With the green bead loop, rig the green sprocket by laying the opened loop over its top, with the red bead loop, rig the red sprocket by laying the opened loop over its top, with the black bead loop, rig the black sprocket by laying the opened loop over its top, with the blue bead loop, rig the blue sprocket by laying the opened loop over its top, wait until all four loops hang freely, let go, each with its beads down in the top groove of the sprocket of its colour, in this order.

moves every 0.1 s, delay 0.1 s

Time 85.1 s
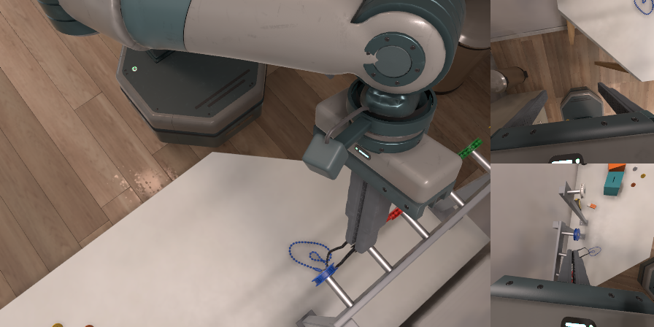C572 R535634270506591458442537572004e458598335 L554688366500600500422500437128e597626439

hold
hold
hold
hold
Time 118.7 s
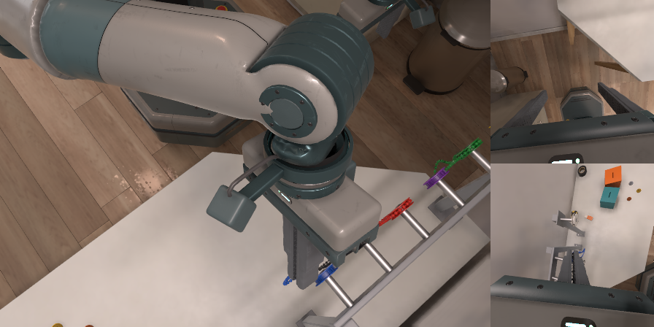C572 R518634260507591458441538572004e443599329 L554688366500600500422500437128e597626439

hold
hold
hold
hold
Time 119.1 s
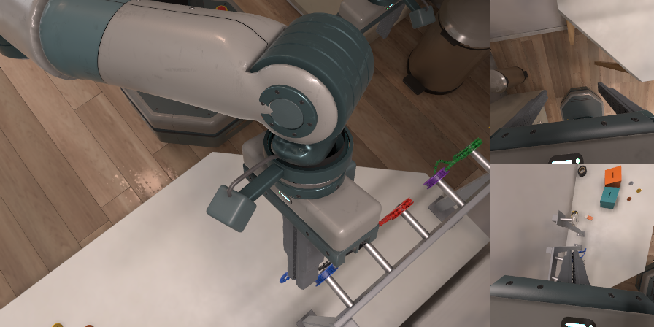C572 R518634260507591458441538572004e443599329 L554688366500600500422500437128e597626439

hold
hold
hold
hold
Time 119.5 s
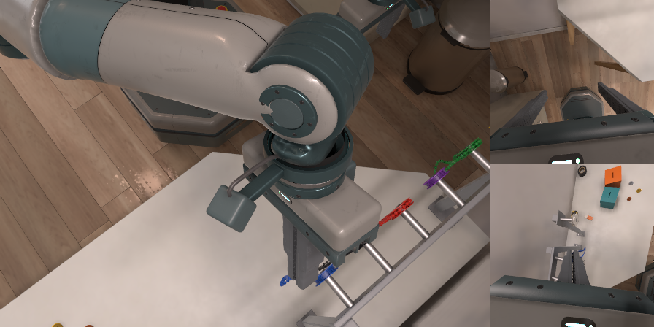C572 R518634260507591458441538572004e443599329 L554688366500600500422500437128e597626439

hold
hold
hold
hold
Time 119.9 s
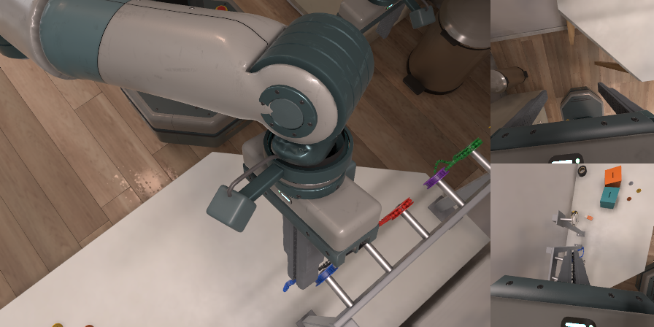C572 R518634260507591458441538572004e443599329 L554688366500600500422500437128e597626439

hold
hold
hold
hold
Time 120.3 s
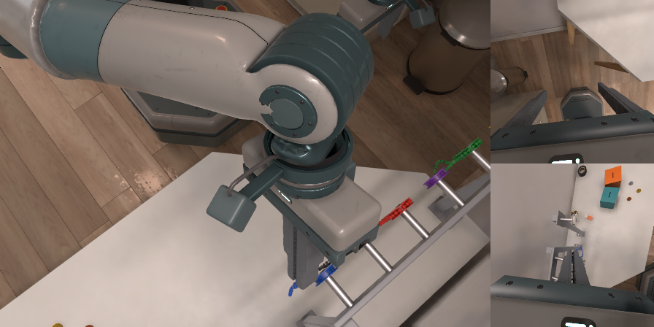C572 R518634260507591458441538572004e443599329 L554688366500600500422500437128e597626439

hold
hold
hold
hold
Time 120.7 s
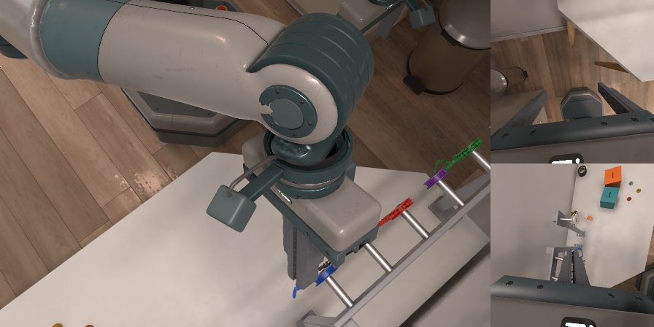C572 R518634260507591458441538572004e443599329 L554688366500600500422500437128e597626439

hold
hold
hold
hold
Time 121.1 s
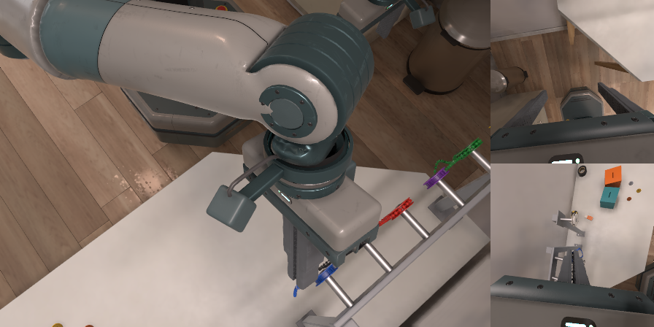C572 R518634260507591458441538572004e443599329 L554688366500600500422500437128e597626439

hold
hold
hold
hold
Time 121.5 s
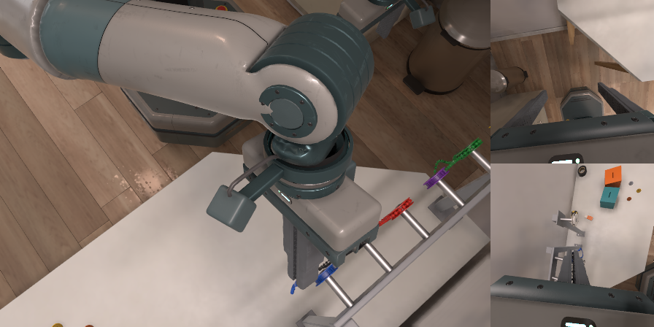C572 R518634260507591458441538572004e443599329 L554688366500600500422500437128e597626439

hold
hold
hold
hold
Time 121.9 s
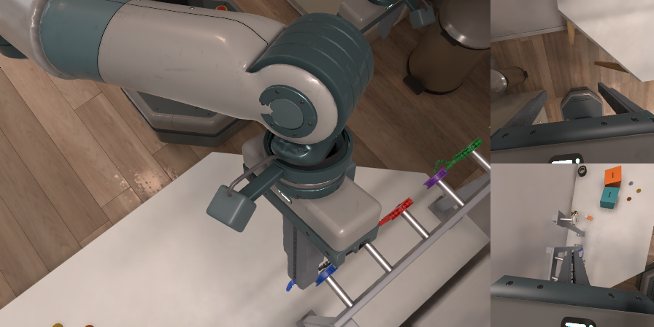C572 R518634260507591458441538572004e443599329 L554688366500600500422500437128e597626439

hold
hold
hold
hold
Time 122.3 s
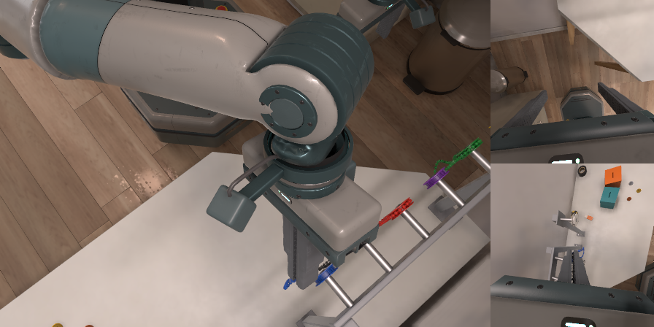C572 R518634260507591458441538572004e443599329 L554688366500600500422500437128e597626439

hold
R501499499500501500500
R503500496
R505500494
R506500495
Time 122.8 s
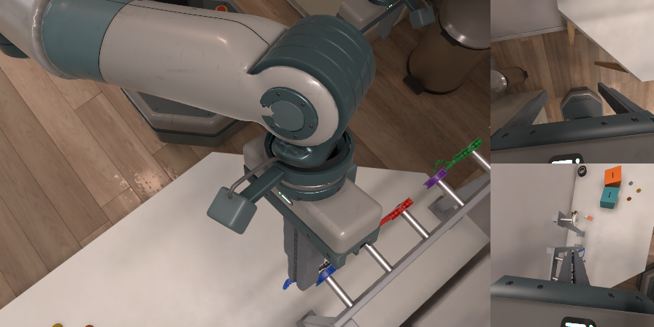C572 R518634259507591458442538572004e444599330 L554688366500600500422500437128e597626439

R505499497
R504499500
R506499504
R508499508
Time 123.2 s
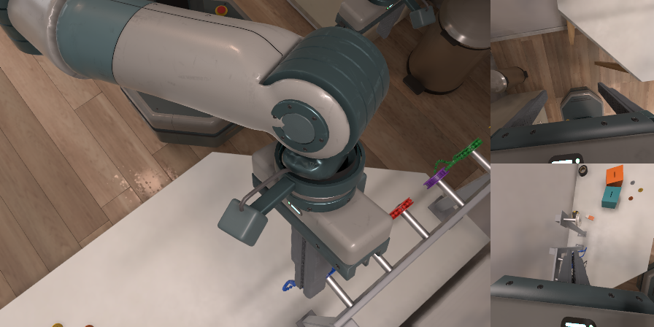C572 R520634257506591458442537572004e448600331 L554688366500600500422500437128e597626439

R511499510
R511499511
R512499512
R511499512
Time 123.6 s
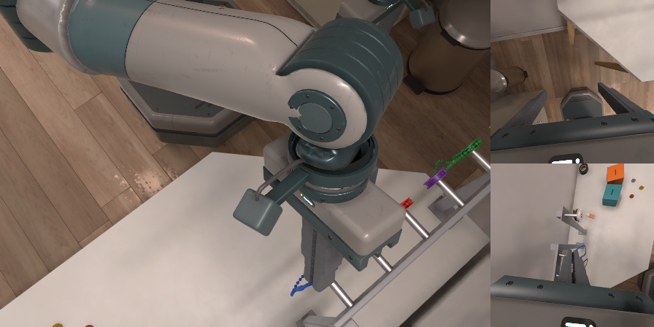C572 R523634259506591458442538572004e450599331 L554688366500600500422500437128e597626439

R509498510
hold
R501498503
R496499499
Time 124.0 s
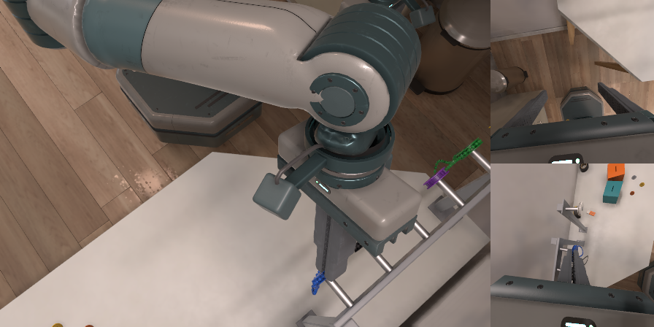C572 R526634262506591458442538572004e452599332 L554688366500600500422500437128e597626439

R494499497
R492499496
R492499496
R492499496
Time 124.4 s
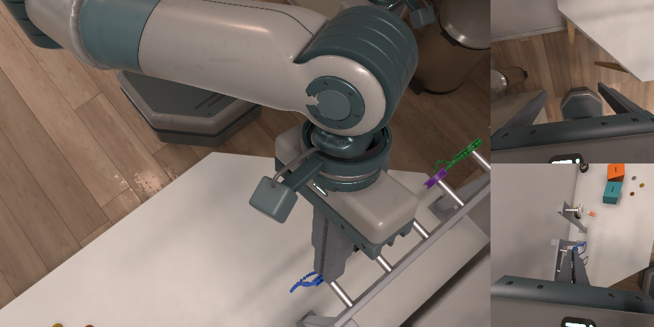C572 R525634261507591458442538572004e451599332 L554688366500600500422500437128e597626439

hold
hold
hold
hold
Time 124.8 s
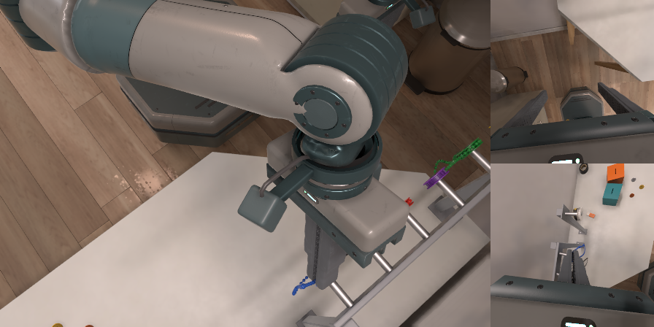C572 R523634260507591458442538572004e450599331 L554688366500600500422500437128e597626439

hold
hold
R498499502
hold
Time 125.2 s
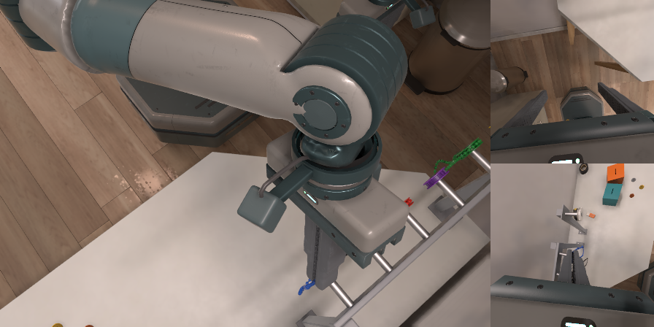C572 R523634260507591458442538572004e450599331 L554688366500600500422500437128e597626439

hold
hold
hold
hold
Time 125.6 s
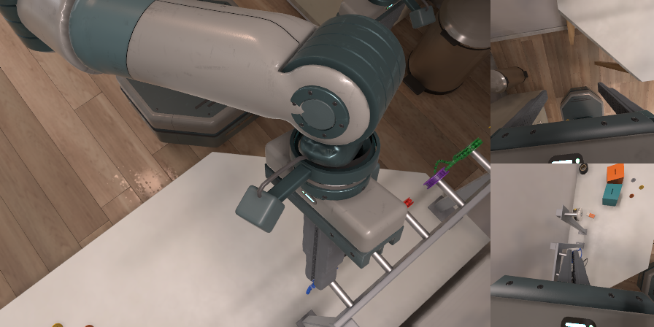C572 R523634260507591458442538572004e450599331 L554688366500600500422500437128e597626439

hold
hold
hold
hold
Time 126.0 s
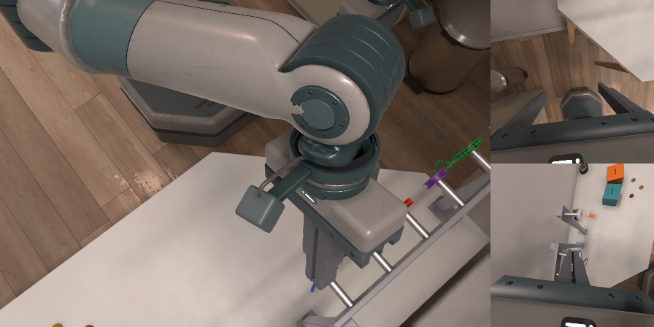C572 R523634260507591458442538572004e450599331 L554688366500600500422500437128e597626439

hold
hold
hold
hold
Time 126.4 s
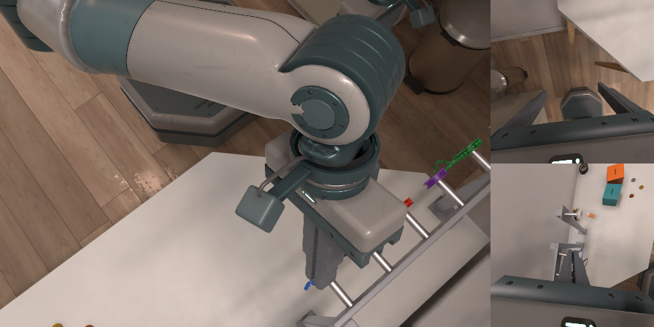C572 R523634260507591458442538572004e450599331 L554688366500600500422500437128e597626439

hold
hold
hold
hold
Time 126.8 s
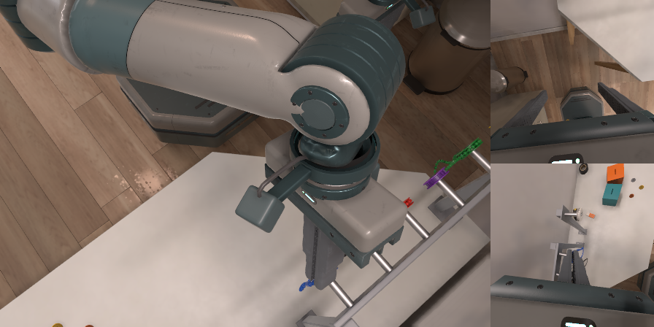C572 R523634260507591458442538572004e450599331 L554688366500600500422500437128e597626439

hold
hold
hold
hold
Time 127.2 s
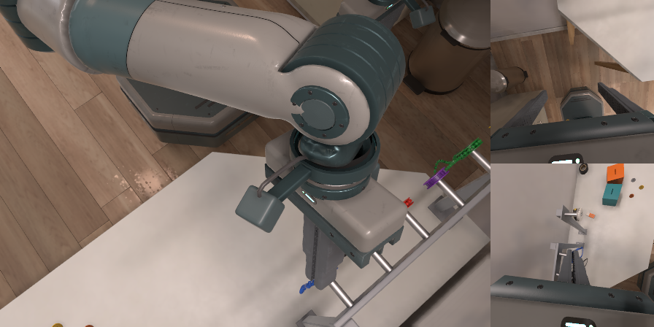C572 R523634260507591458442538572004e450599331 L554688366500600500422500437128e597626439

hold
hold
hold
hold
